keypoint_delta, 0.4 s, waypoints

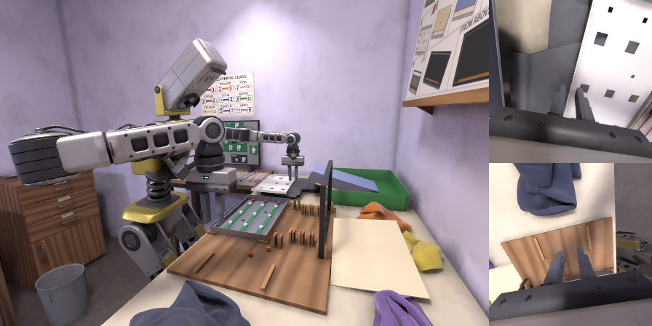R -82 238 527, 0 100 0, -92 0 39, 25. L 242 338 1213, 0 100 1, -93 0 38, 18. Base. Camera 401, -1 20 98, 100 4 0

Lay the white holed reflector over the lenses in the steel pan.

R500500500 L499517501500499499501499500 B500500500
